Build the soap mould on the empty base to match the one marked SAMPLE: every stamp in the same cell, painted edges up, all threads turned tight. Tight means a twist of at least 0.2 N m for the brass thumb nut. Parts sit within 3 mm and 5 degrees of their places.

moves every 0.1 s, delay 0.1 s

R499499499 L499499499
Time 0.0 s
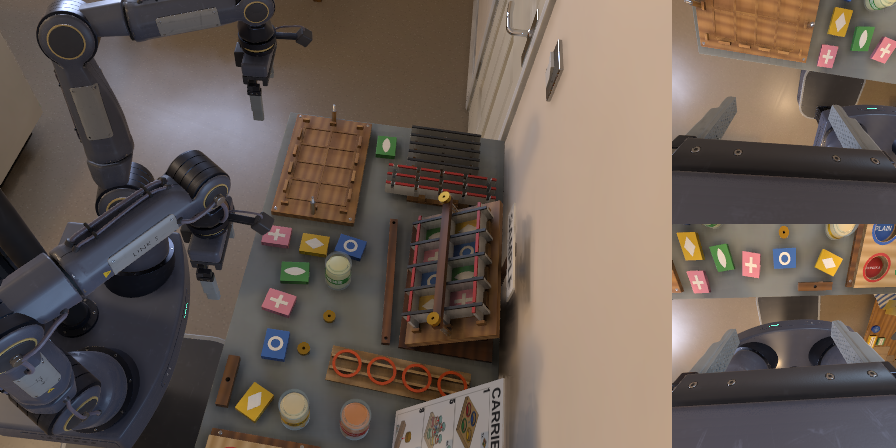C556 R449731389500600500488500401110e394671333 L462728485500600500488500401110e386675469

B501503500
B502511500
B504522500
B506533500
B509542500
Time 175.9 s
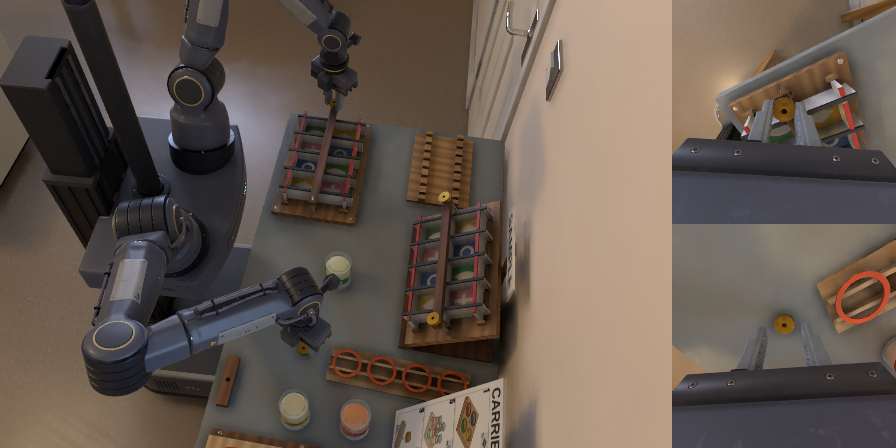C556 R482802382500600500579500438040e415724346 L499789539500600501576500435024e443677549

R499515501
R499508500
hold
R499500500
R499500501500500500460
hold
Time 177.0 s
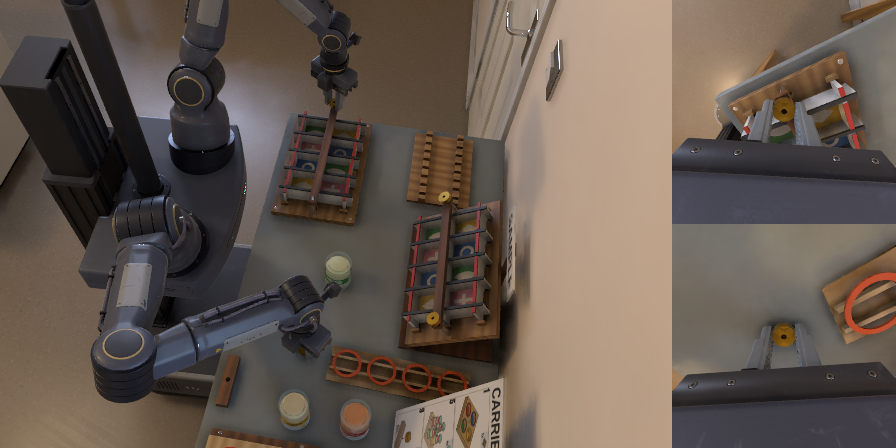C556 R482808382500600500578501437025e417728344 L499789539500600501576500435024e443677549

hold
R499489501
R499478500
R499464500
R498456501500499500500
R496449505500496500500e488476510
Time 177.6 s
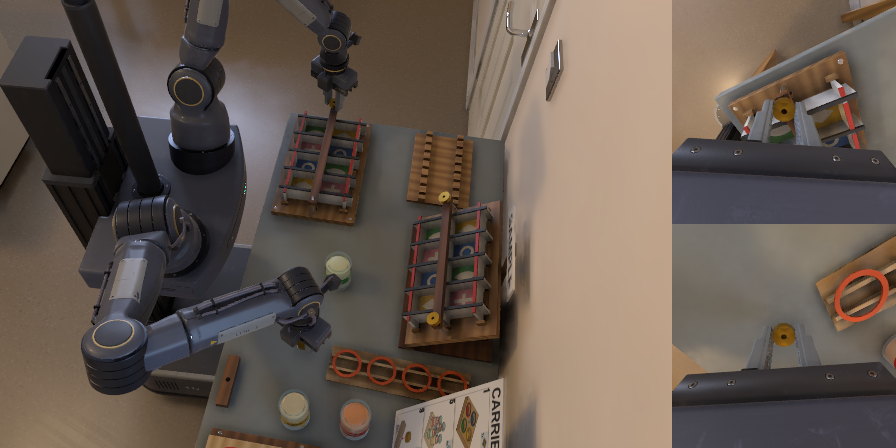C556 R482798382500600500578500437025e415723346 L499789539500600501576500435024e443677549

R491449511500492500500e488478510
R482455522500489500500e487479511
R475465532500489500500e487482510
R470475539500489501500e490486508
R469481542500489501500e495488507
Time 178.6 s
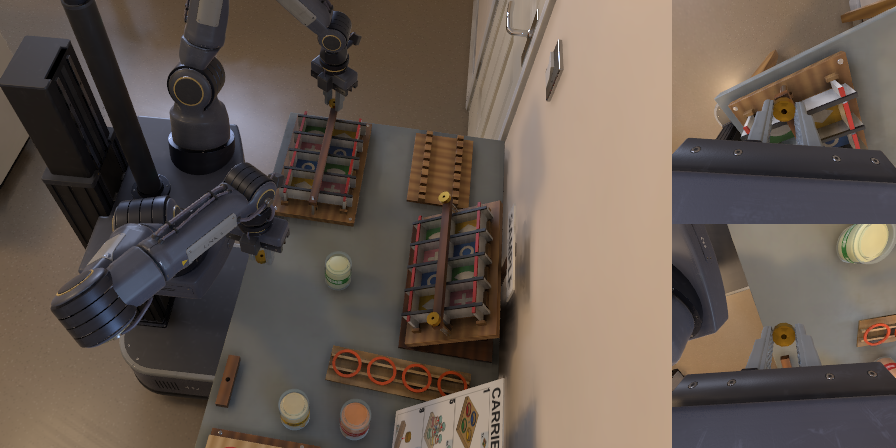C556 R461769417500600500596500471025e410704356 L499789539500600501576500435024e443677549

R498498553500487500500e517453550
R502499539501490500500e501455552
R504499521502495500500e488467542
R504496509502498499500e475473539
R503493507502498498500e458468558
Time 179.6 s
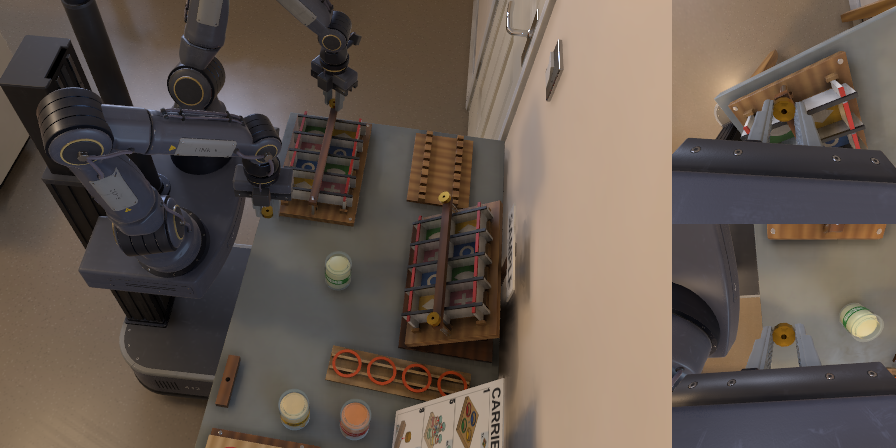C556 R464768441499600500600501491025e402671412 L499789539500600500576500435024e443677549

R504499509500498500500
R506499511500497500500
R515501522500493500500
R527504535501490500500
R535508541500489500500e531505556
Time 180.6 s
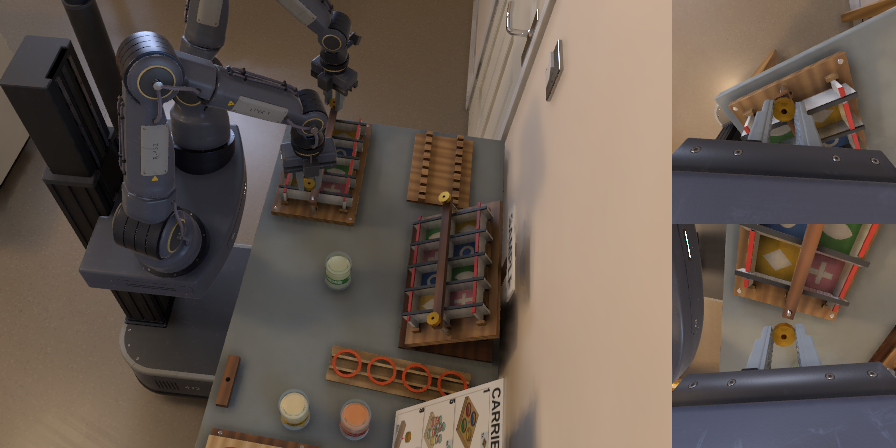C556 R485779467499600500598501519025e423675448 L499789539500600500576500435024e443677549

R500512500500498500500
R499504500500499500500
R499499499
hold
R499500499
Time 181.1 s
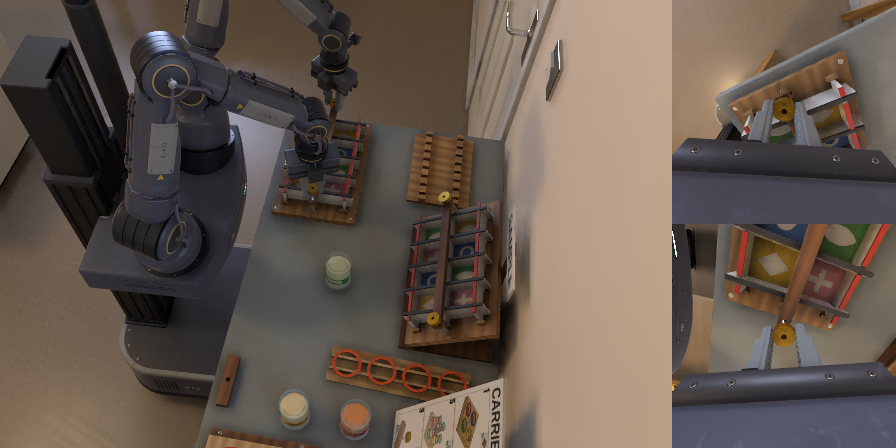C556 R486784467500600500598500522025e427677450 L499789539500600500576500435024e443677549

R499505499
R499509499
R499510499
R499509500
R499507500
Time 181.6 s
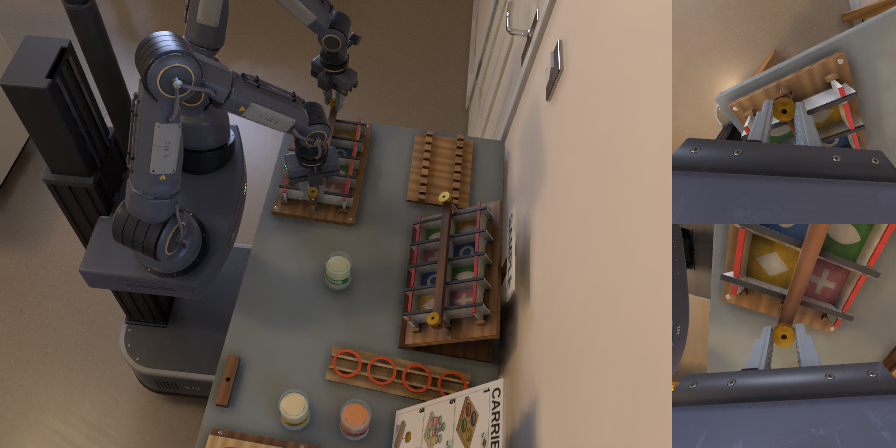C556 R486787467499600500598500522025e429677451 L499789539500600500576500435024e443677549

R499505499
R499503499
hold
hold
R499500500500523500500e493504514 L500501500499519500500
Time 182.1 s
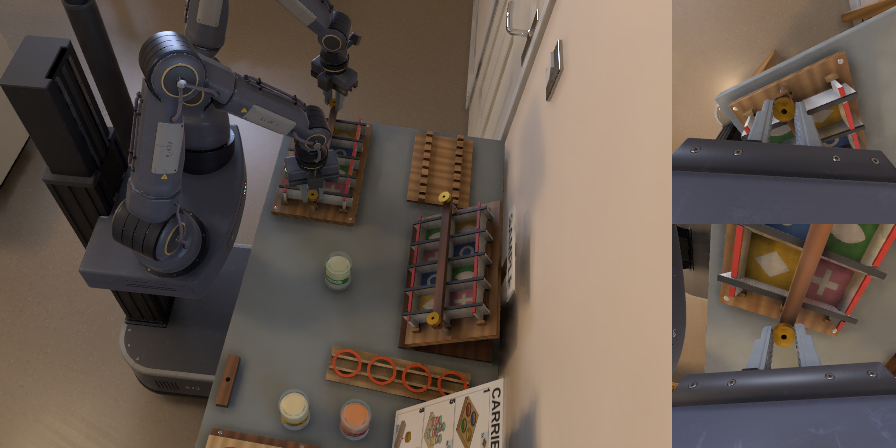C556 R486789467500600500598500522025e430678452 L499789539500600500576500435024e443677549

R499500500500546500500 L500501500499539500500
R499500500500557500500 L500501500500548500500
R499500500500557500500e488510528 L500501500500548499500
R499500500500558500500 L501501499499549499500
R499500500500558500500 L501501499500549500500
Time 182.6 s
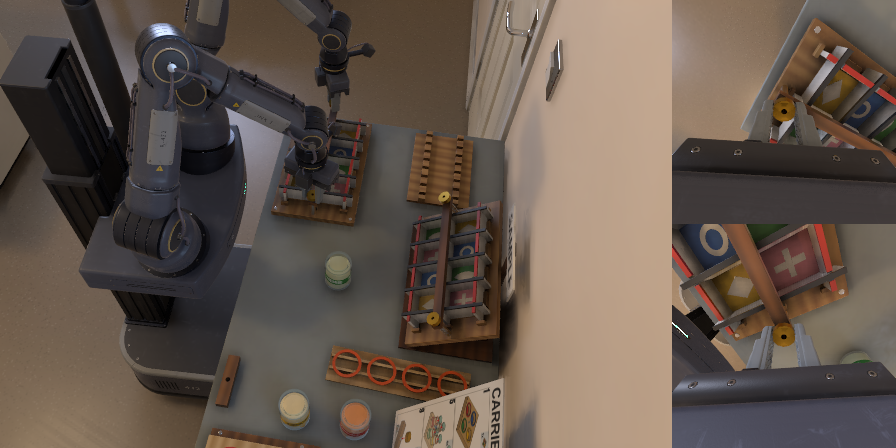C556 R486789467500600501581500442024e426681462 L498789539500600500517500401024e442678551

R499500500500557500500e490516528 L501501499500548500500
R499500500500557501500 L501501499499548500500
R499500500500557501500 L501501498499549499500
R499500500500558501500e492520527 L501501498499549499500
R499500500500558500500 L501501498500549500500
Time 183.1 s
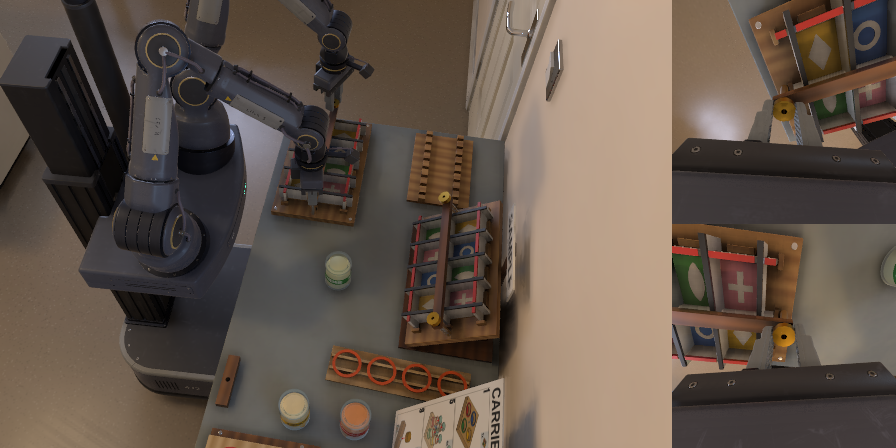C556 R486789467500600500491500400024e421689476 L499790540500600500436500423024e442678553

R499500500500557500500e493523525 L500501498500549500500
R499500500500556500500 L500501497499548500500
R499500500500556500500 L500501497499548500500
R499500499500557500500e497523520 L500501497499549500500
R499500499500557500500 L499501497499549500500
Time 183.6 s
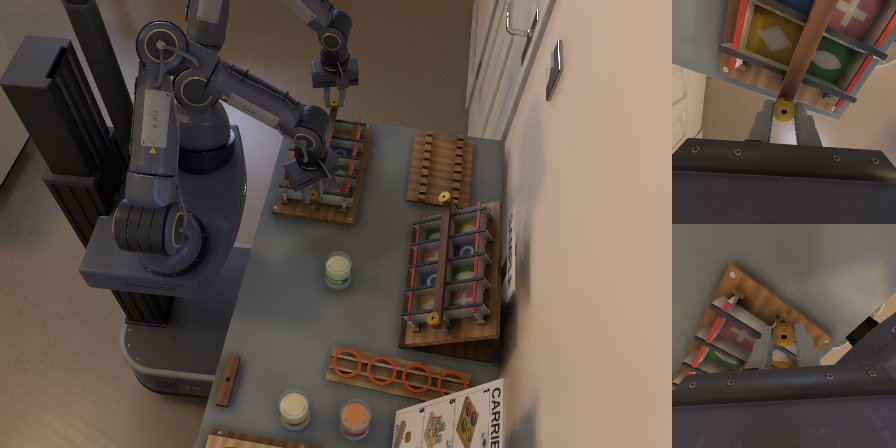C556 R486789467500600500410500457024e417700488 L499790540500600501400500499024e442679555

R499500499500557500500e498525518 L499501497499549500500
R499500499500557500500 L499501497500548500500
R499500499500558500500e500525515 L499501497499549500500
R499500499500557500500 L498501498499549500500
R499501499500557501500 L498501498500549500500
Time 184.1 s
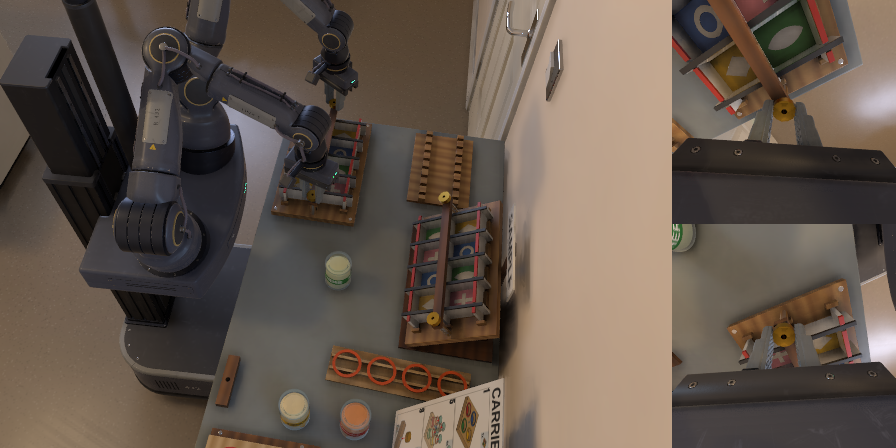C556 R486789467500600500417500556024e416712497 L499790540500600500435500576024e442680557

R499501499500557501500e502520510 L498501498500548500500
R499501499500557500500 L498501498500548500500
R499501499500554500500e502521509 L498501499500546500500
R499501499500535500500 L498501499500530500500
R499500499500513500500
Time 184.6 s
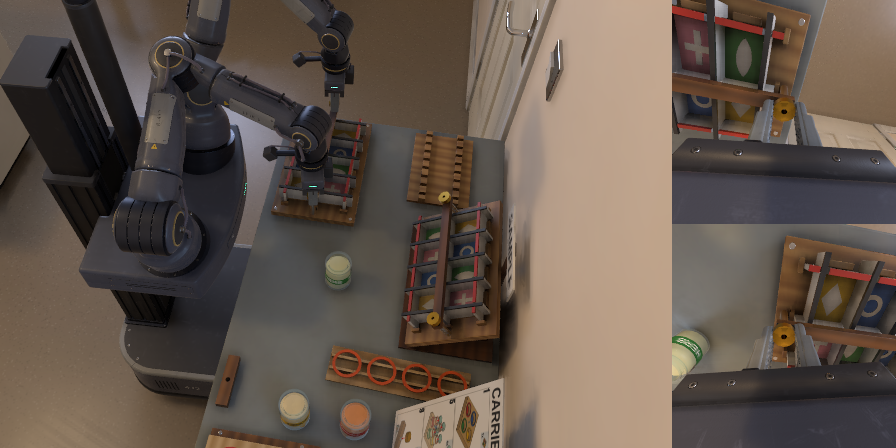C556 R486789467500600500501500600024e417722502 L499790539500600500511500599024e442681559

hold
hold
R499501499500500500510 L498501500500501501510
R499501499500500500509 L497501500500501501509
L497501500500500500500
hold
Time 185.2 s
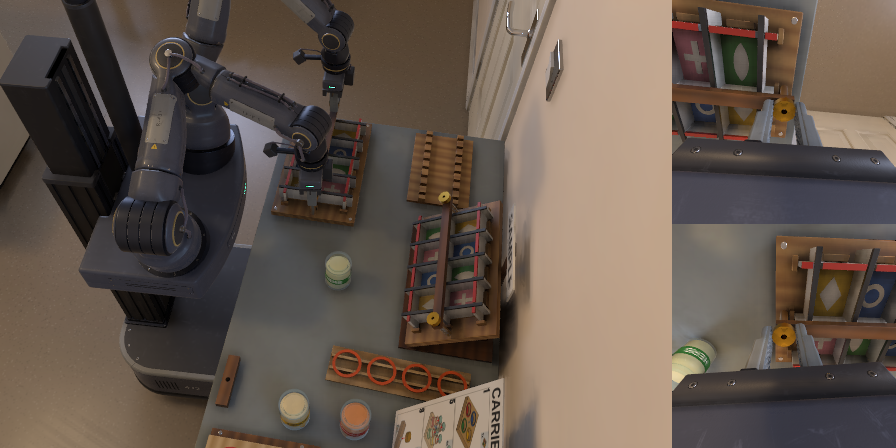C556 R486790467500600500506500600033e417723502 L499790539500600500516500599028e443681559

R499499499500496500500 L499499499500496500500
R499499499500477500500 L500499499500477500500
R499499500500456500500e499486494 L500499499500457500500
R499499500501446500500 L499499499500446500500
R499499499500444500500e499481491 L499499499500444500500
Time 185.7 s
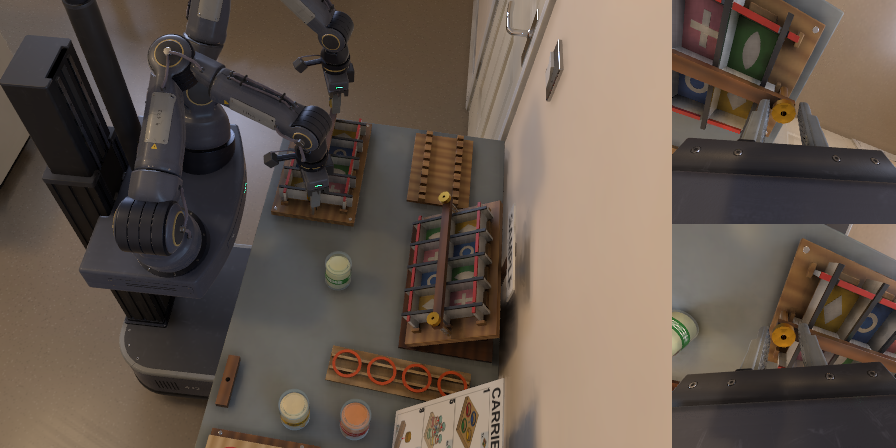C556 R486790467500600500464500593033e417720501 L499790539500600500474500597033e443681558

R499500499500443500500 L499499499501443500500
R499500499500444499500e500481489 L499499499501444500500
R499499499501443500500 L499499499500443500500
R499499499500443500500e501480487 L498499500500443500500
R499499500500443500500 L499499500500443500500
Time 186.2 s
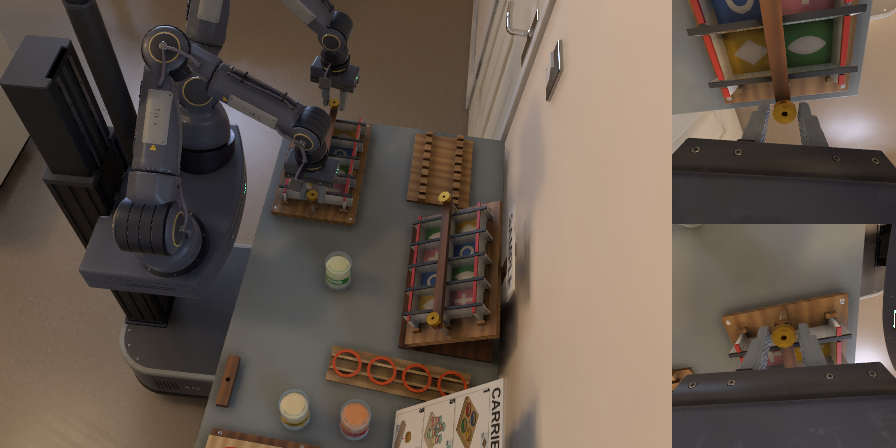C556 R486790467499600500402499518033e417709495 L499790539500600500404500528033e443680556

R499500499500443499500e502480485 L499500499500443500500
R499499499501444499500 L499500499500444500500
R499499499500444500500e504480482 L499499499500444500500
R499499499500444500500 L499499499500443500500
R499500499500443500500e506481480 L499499499500443500500
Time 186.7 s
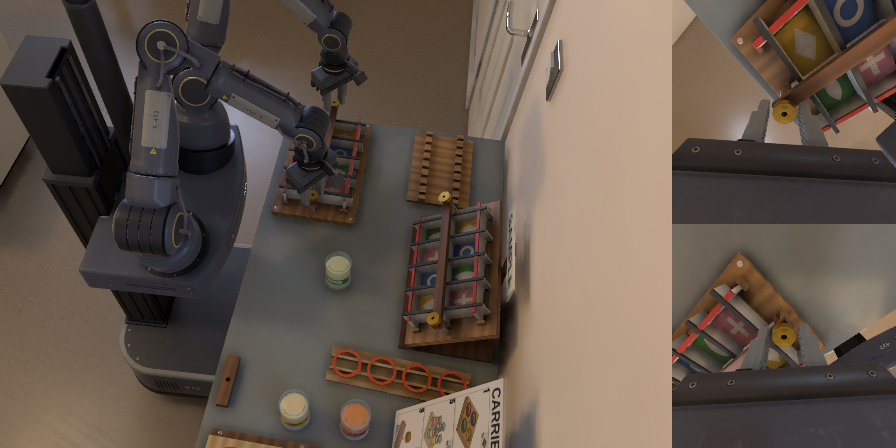C556 R486790467500600500434500425033e418698486 L499790539500600500426500432033e443679553

R499499499500443500500 L499499499500443500500
R500499499500444500500e507482478 L499499499500444500500
R500499500500443499500 L499499499500443500500
R499500499500444499500e508484476 L499499499500444500500
R498499499500443500500 L499499500500443500500
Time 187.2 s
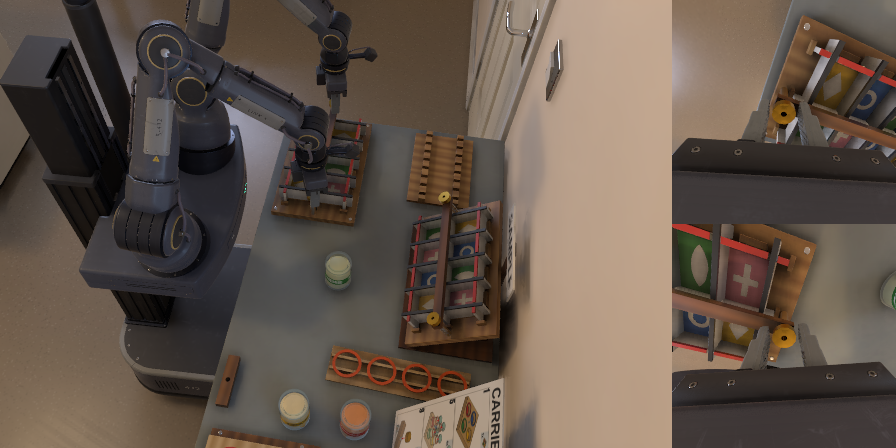C556 R486790467500600500530500405033e421688474 L499790539500600500520500402033e443678551

R499499499500443500500e511486475 L499500500500442500500
R499499500500443500500 L499500499500442500500e502500498
R499500500500443500500 L499499499500443500500
R499499499500442500500e512490474 L499499500500443500500
R499499499501443500500 L500498499500443500500
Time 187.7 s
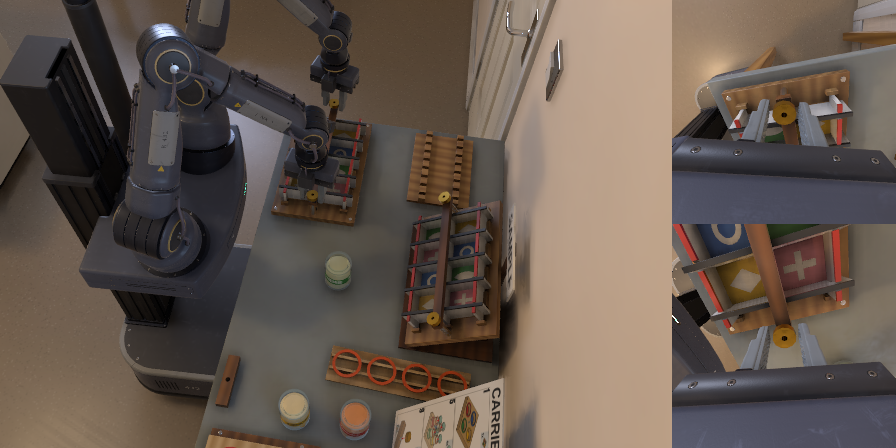C556 R486790467500600500597500476033e427681461 L499790540500600500594500467033e443677549

R499499499501443500500e511494476 L499499499500442500500
R499500499500444500500 L499499499500443500500
R499500500500444499500 L499499499500444500500
R499499500501448499500 L499499499500448500500
R499499499500467500500e506498488 L499500499501467500500
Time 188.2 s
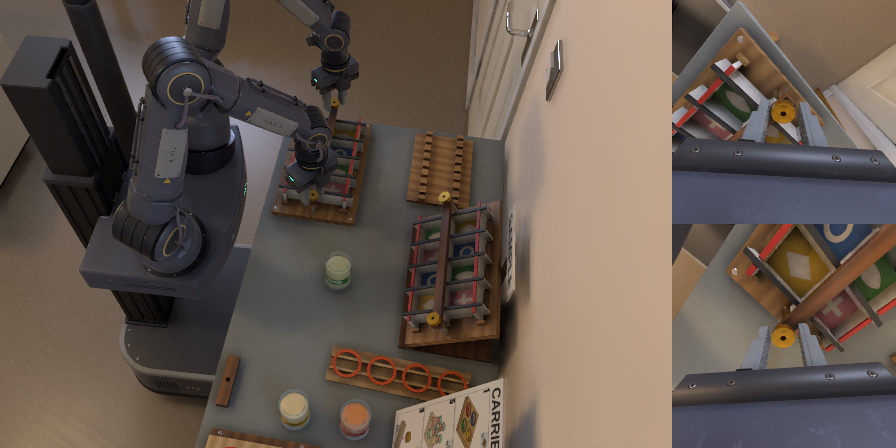C556 R486790467500600500570500572033e433677448 L499790539500600500577501564033e444677546

R499499499500488500500 L499500499501487500500
hold
R499500499500500500467 L499499500500500500467
hold
L499499499
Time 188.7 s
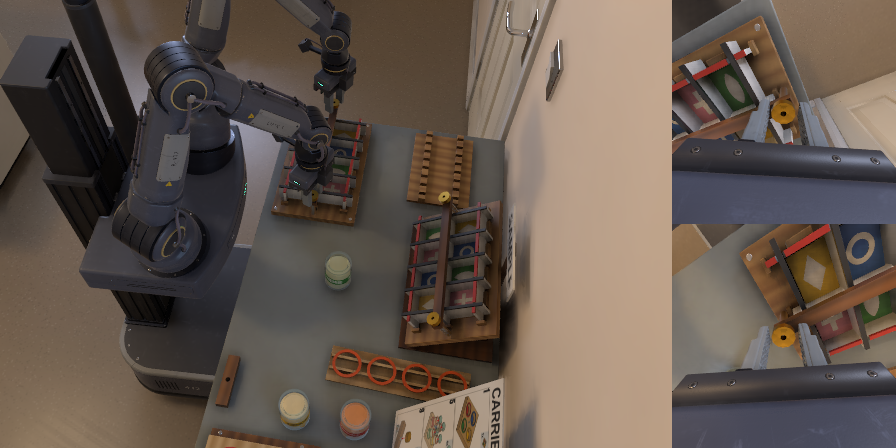C556 R486790467500600500554500584031e434677444 L499790539499600500562500578033e444676544

hold
R499499500500504500500 L499499500500504499500
R499499500500523500500 L499499500500523499500
R499499500500544500500e491502518 L499499500500544500500
R499499500500554500500 L499499500500554500500
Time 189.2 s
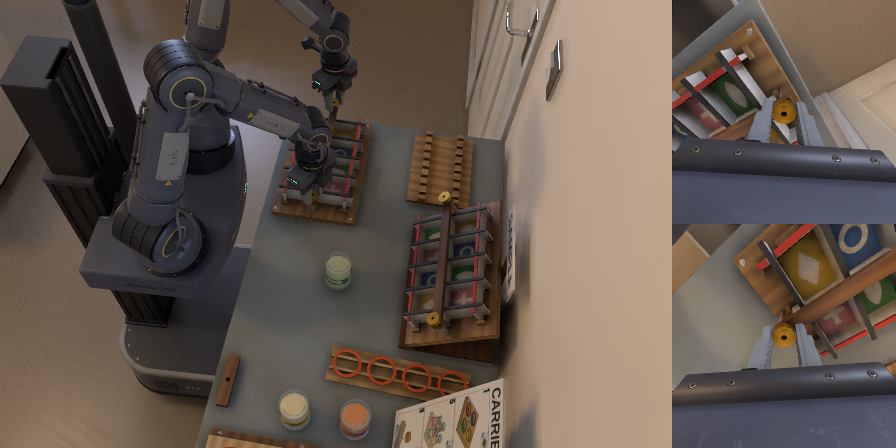C556 R486790467499600500571500570026e434677446 L499790539500600500578500563026e444676545

R499499500500557500500e488505525 L499499500500557500500
R499499500500556500500 L499499500500556500500
R499499500500557500500e488508526 L499499500500557500500
R499499500500557500500 L499499500500557500500
R499499500500557500500 L500499500500558500500
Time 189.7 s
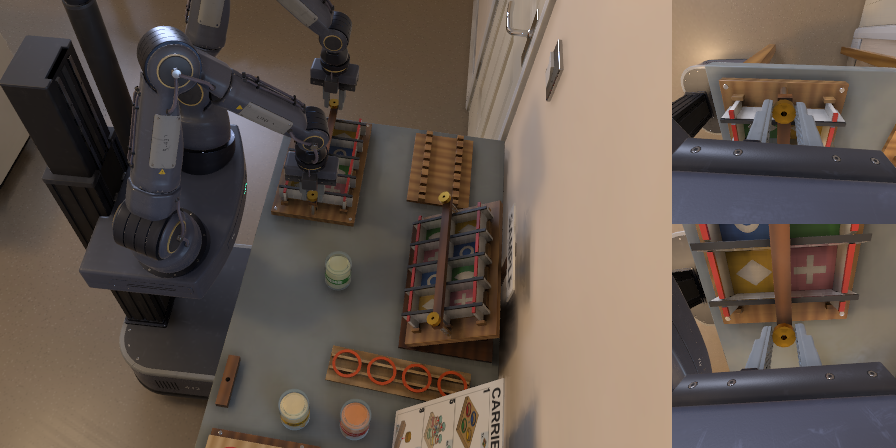C556 R486790467500600501597500476026e428680458 L499790539500600500594500466026e443677548

R499500500500557500500e490513528 L500499500500557500500
R499500500500557500500 L500499500500558500500
R499500500500556501500e491516528 L500499500500557500500
R499500500500556501500 L500499500500556500500
R499500500500556500500e492519526 L500499500500556500500
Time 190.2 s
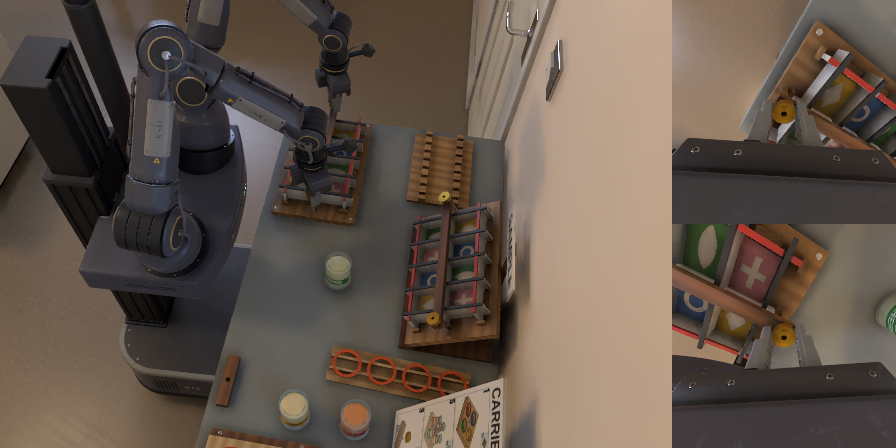C556 R486790467500600500529500404026e422686472 L499790539500600500519500402026e443678551

R499500500500556500500 L500499499500556499500
R499500500500557500500e493521525 L500499499500558499500
R499500500500556500500 L500499499500557500500
R499500500500557500500e495523522 L500499499500557500500
R499500500500557500500 L500499499500556500500
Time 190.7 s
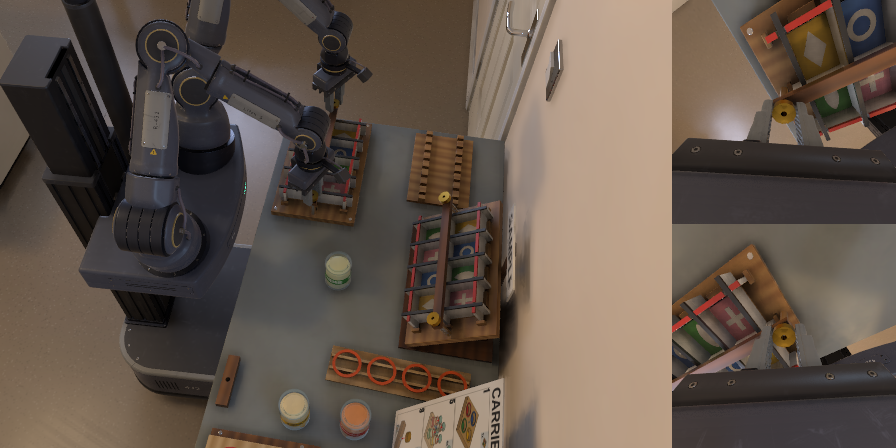C556 R486790467500600500433500426026e418696485 L499790539500600500426500433026e443679554

R499500500500556500500e497523519 L500499499499556500500
R499500500500557501500 L500499499499557500500
R499500500500557501500e499524517 L499499499500558500500
R499500500500556500500 L499499499500557500500
R499500499500557500500e499522513 L499499499500558500500
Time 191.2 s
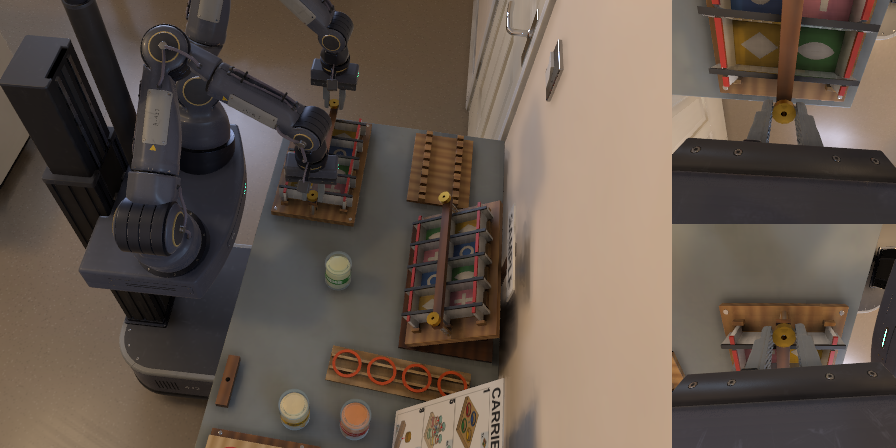C556 R486790467500600500402500519026e417708494 L499790539500600500404500529026e443680556

R499500499500557500500 L499500499500556500500
R499500499500558500500e501523512 L499500499500557500500
R499500499500556500500 L499500499500556500500
R499500499500557500500e501520509 L499500499500558500500
R499500500500552500500 L499500499500553500500
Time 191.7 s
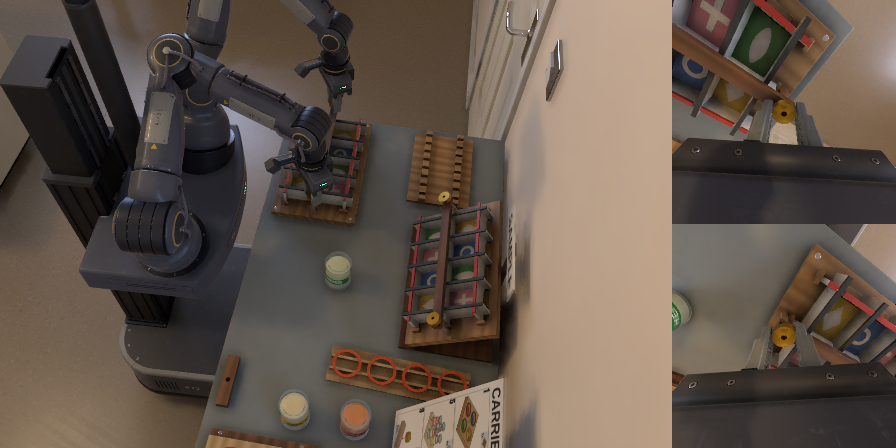C556 R486790467500600500465500594026e417719501 L499790539500600500475500597026e443681558

R499500500500535500500 L499500499499534500500
L499500499500512500500
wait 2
R499500499500500500510 L499499499500500500510
R499500499500500500507 L499499499500500500508
hold
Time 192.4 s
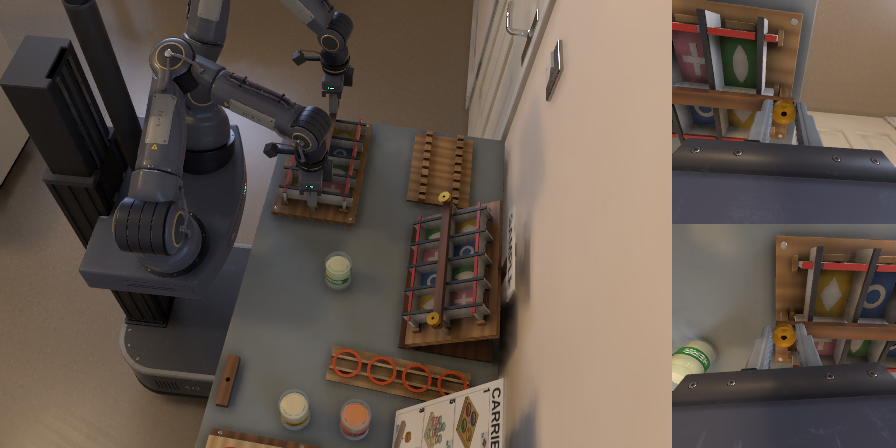C556 R486790467500600500506500600026e417723502 L499790539500600500516500599026e443681560

hold
hold
hold
R499499499500496500500e501501500 L499499500500496500500
R499499499500477500500e500495498 L499499500500477500500
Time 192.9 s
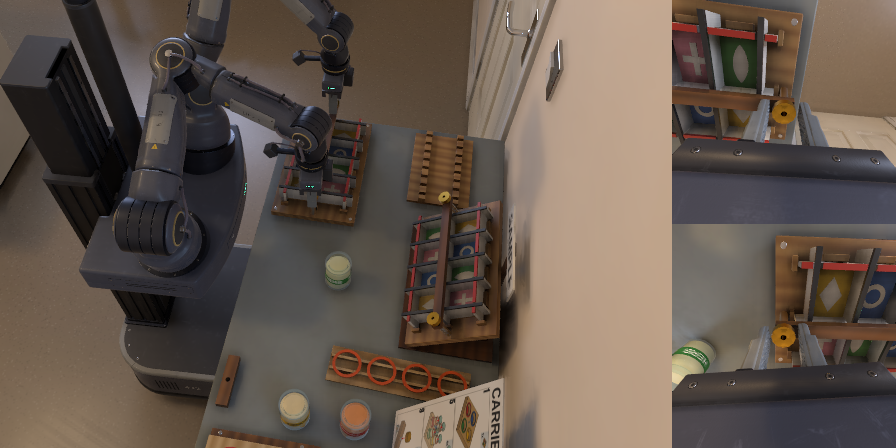C556 R486790467500600500505500600033e417723502 L499790539500600500515500599034e443681560

R499500499500456500500 L499499499500456500500
R499500499501446500500e500482492 L499499499500446500500
R499499499501443500500 L499499499500443500500
R499499499500442500500e499481491 L499499499500443500500
R499499499500444499500 L499499499501444500500
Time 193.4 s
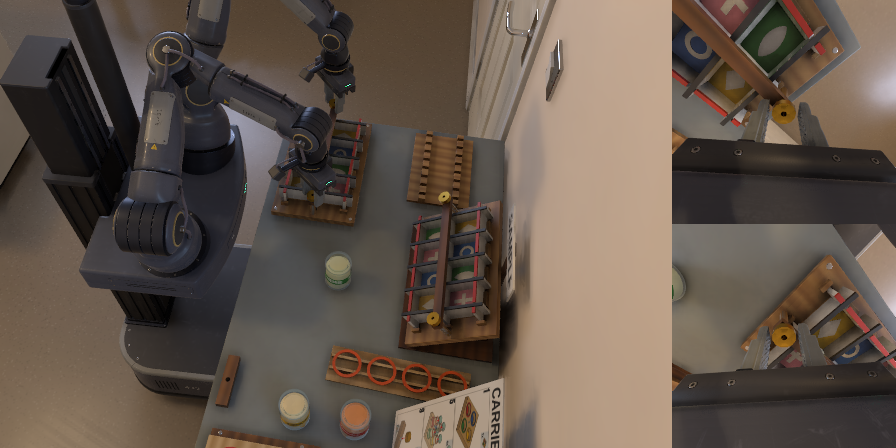C556 R486790467500600501430499572033e417717499 L499790539499600500437500578034e443681558

R499500500500443499500e500481489 L499499499501443500500
R499499499500443500500 L499499499500442500500
R499499499500443500500e502479486 L499499500500443500500
R499499499500443500500 L499499500500444500500
R499499499500442500500e503479483 L499499499501443500500
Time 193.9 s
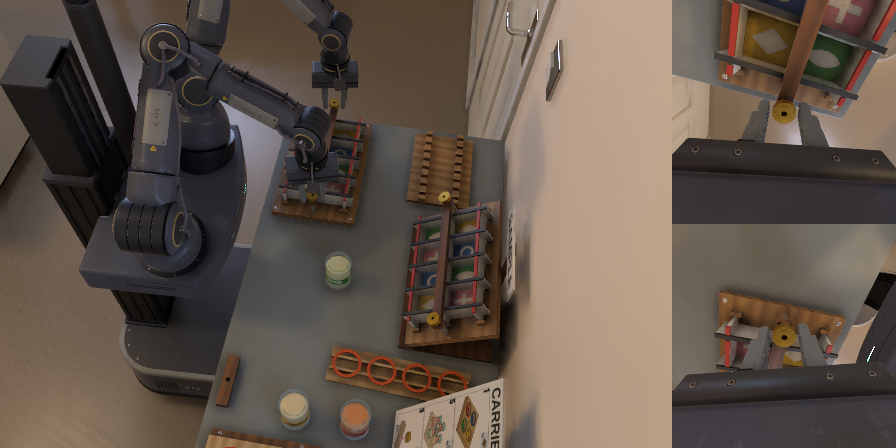C556 R486790467500600500403500478033e417706493 L499790540500600500401500488034e443679555

R499499500500443500500 L499499499501442500500
R499499500500443500500e504479481 L499499499500443500500
R499499500501443500500 L499499500500443500500
R499499499501443500500e507480478 L499499499500442500500
R499499499500443500500 L500499499500443500500
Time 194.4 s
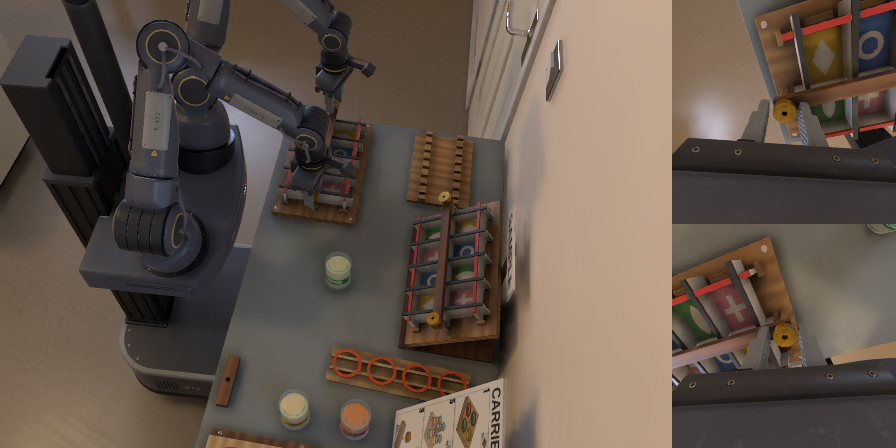C556 R486790467500600501470500405033e419694482 L499790540500600500460500408034e443678553

R499499499500444499500 L499499499500444500500
R499499499500444499500e508483476 L499499499500444500500
R499499499500443500500 L499499499500443500500
R499499500500443500500e510487476 L499499500500443500500
R499499499500444500500 L499499499500443500500
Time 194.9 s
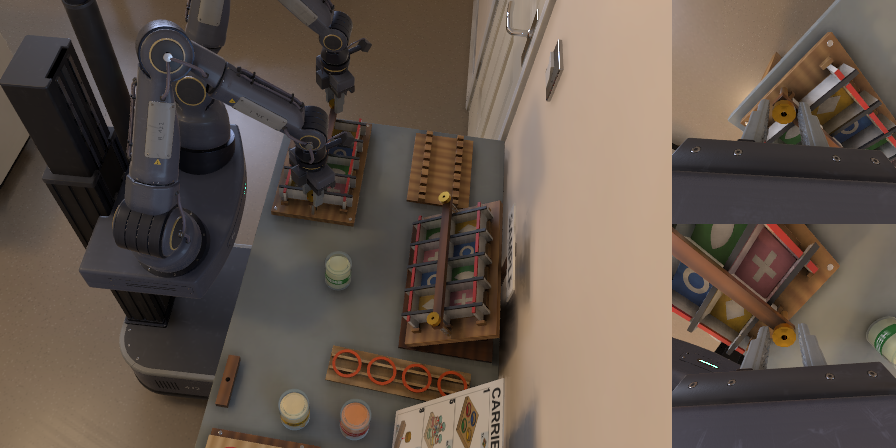C556 R486790467500600500566500425033e423685470 L499790539500600500558500419034e443678550

R498500499500444500500 L499499499500444500500
R499499499500443500500e511490474 L499499499501443500500
R499499499501443499500 L499499499501442500500
R499499500501444499500e510493477 L499499499500443500500
R499499499500443500500 L499499499500443500500
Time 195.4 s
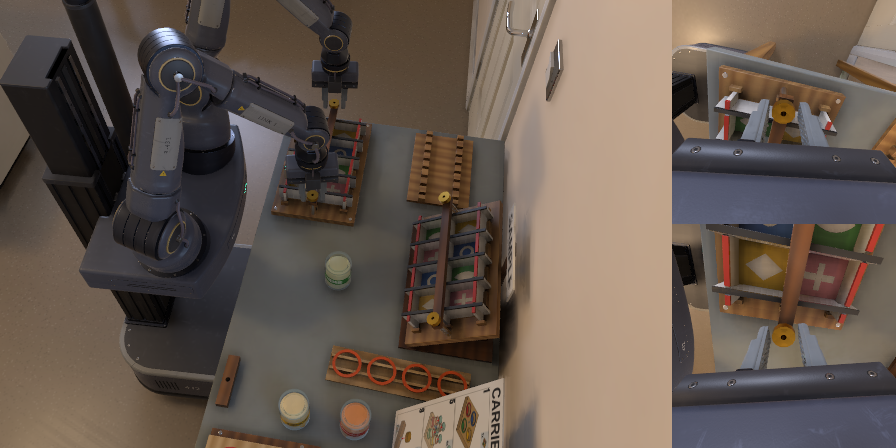C556 R486790467500600501598500518033e429679456 L499790539500600500600500508034e443677547

R499500500500444500500 L499499500500444500500
R499499499500448500500e510497480 L499499500500448500500
R499499499500466499500 L499499499500466499500
L499499499501487499500
hold
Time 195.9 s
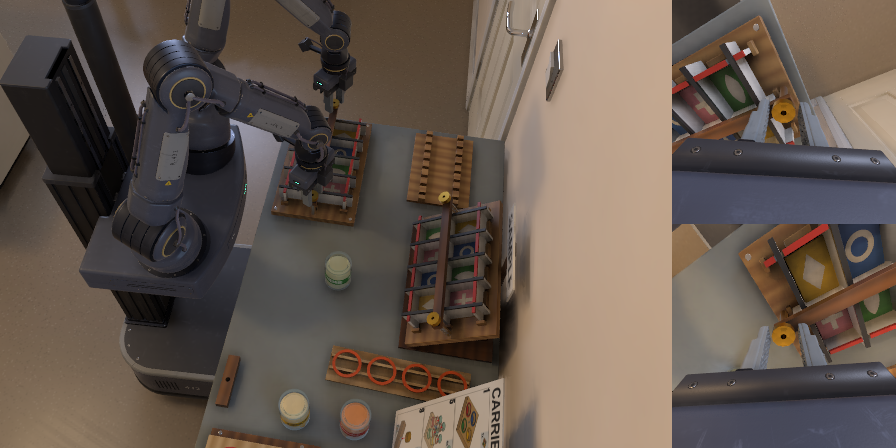C556 R486790467500600500555500584033e434677445 L499790539500600500563500578034e444676544

R499500499500500500467 L499500500500500500467
hold
hold
R499499500
hold
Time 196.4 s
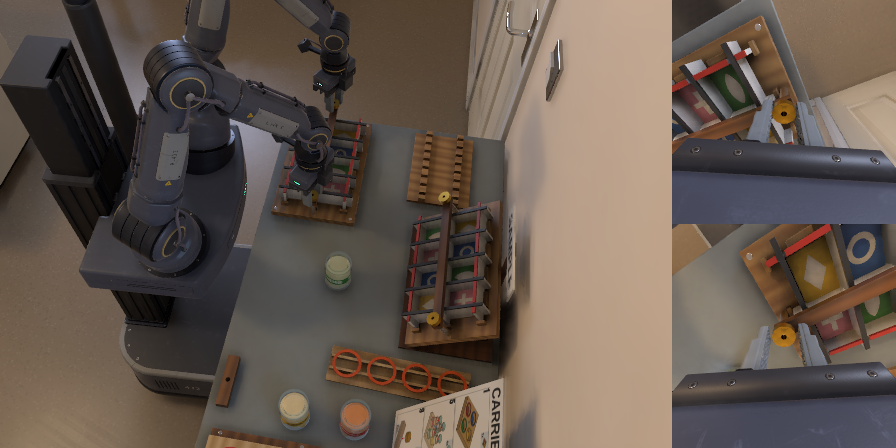C556 R486790467500600500554500584028e434677445 L499790539500600500562500578026e444676544

hold
R499499500500504500500 L499499499500504500500
R499499500500523500500 L499499499500523500500
R499499500500544500500e492503517 L499499499500544500500
R499499500500555500500 L499499500500555500500
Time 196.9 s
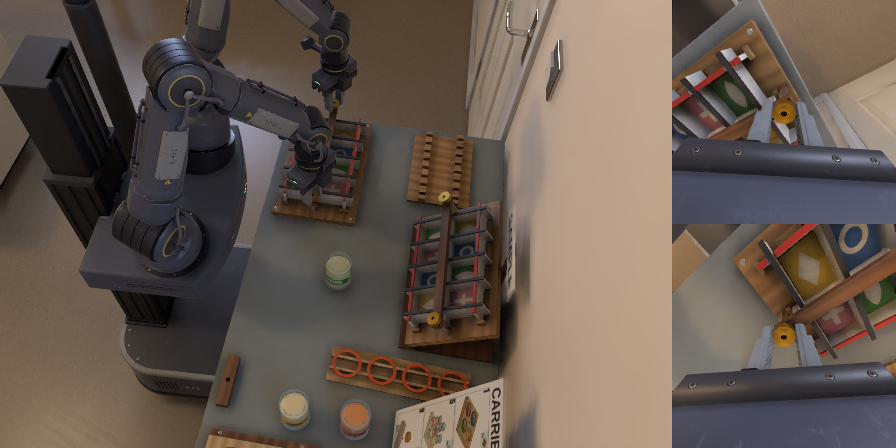C556 R486790467500600500571500571026e433677446 L499790539500600500577500563026e444676544

R499499500500557500500e488505525 L499499500500557500500
R499499500500557500500 L499499500500558500500
R499499500500557500500e489508527 L499499499500557500500
R499499500500557500500 L499499499500557500500
R499499500500557500500e489512528 L499499499500557500500
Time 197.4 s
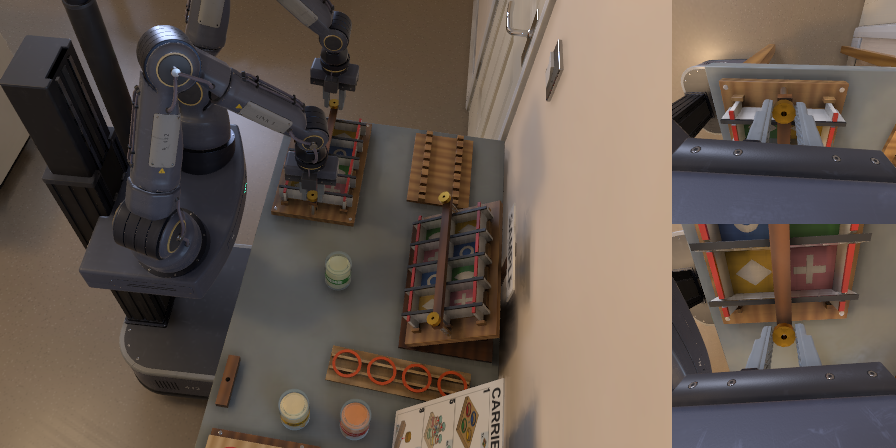C556 R486790467500600500597500476026e427680459 L499790539500600500594500466026e443677548

R499500500500557500500 L499499499500557500500
R499500500500556500500e490515527 L499499499500556500500
R499500500500556500500 L499499499500556500500
R499500500500556500500e491518527 L499499499500557500500
R499500500500556500500 L499499499500557500500
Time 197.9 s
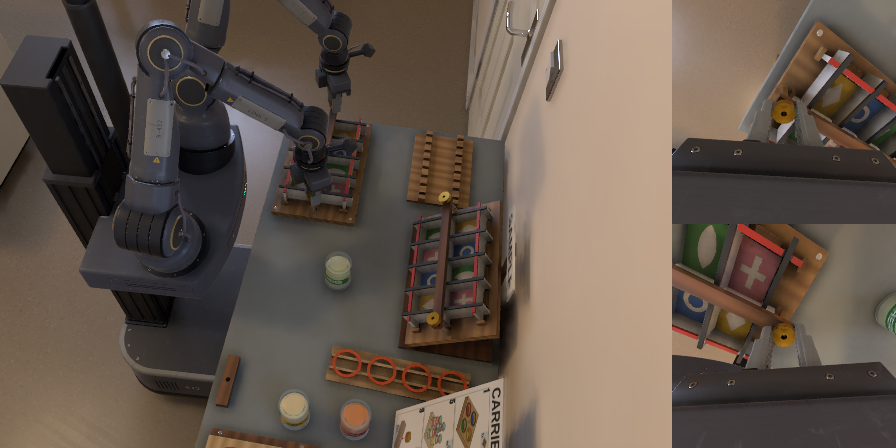C556 R486790467500600500530500404026e422687473 L499790539500600500520500402026e443678551

R499500500500557500500e493521526 L499499499500557500500
R499500500500556500500 L499499499500556500500
R499500500500557500500e495522523 L499499499500557500500
R499500500500557500500 L499499499500557500500
R499500500500556500500e496523520 L499499499500556500500
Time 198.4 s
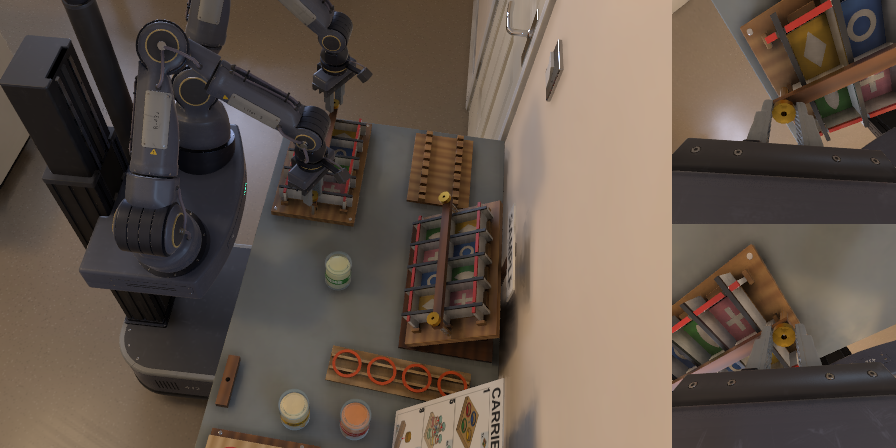C556 R486790467500600500432500426026e418697485 L499790539500600500426500433026e443679553

R499500500500556500500 L499499499500556500500
R499500500500556500500e498524518 L499499499500556500500
R499500500500556500500 L499499499500556500500
R499500500500556500500e500523514 L499499499500557500500
R499500499500557500500 L499499499500558500500
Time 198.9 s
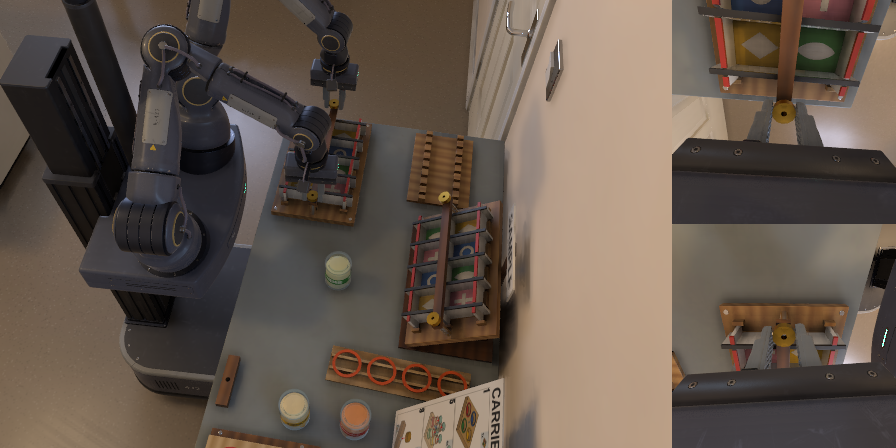C556 R486790467500600500402500519026e416708495 L499790539500600500404500528026e443679556

R499500500500557500500e501522512 L499499499500557500500
R499500500500557500500 L499499499500557500500
R499500500500556500500e502521510 L499499499500556500500
R499500500500556500500 L499499499500556500500
R499500500500554500500e502520508 L499499499500554500500
